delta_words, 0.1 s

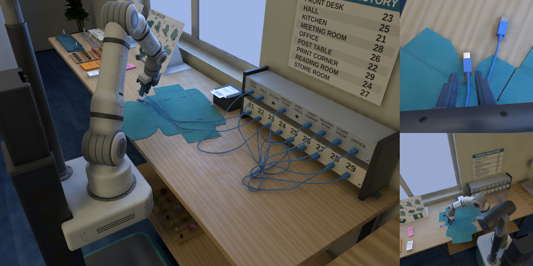R -259 688 1408, -36 91 22, 55 1 84, 25. Base. Camera 745, 0 55 84, 100 0 0

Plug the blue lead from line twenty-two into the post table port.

R left 2 down 4 away 2 tipaway 0 B500500500
